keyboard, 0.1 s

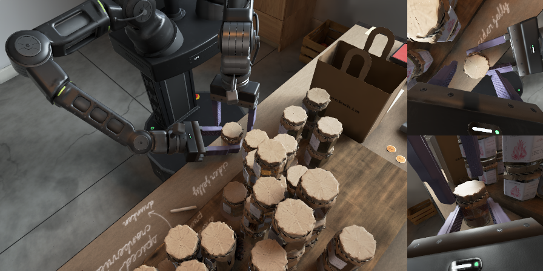R 28 700 509, 94 29 19, 20 0 -98, 54. L 33 638 516, -2 100 -6, -93 0 37, 80. Camera 752, -6 80 60, 100 8 0

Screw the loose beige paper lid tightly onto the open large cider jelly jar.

R> a7 r6 s10 x9 L> d8 r9 w8 k2
